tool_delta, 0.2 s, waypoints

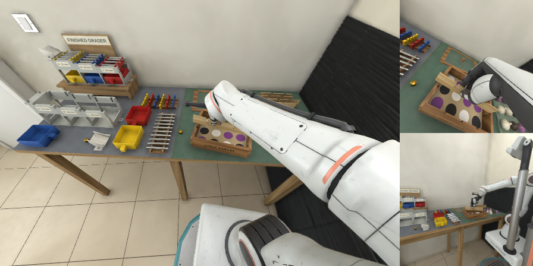R 67 479 468, -4 99 12, 25 -11 96, 0, tips 22 57 176, 34 77 178, 9 77 178, -14 60 79, -31 59 72. Base. Camera 614, 0 77 64, 100 0 0

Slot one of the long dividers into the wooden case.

R499500501500499500500t503526489i496487495m499487493r500500500l501500501 B500500500
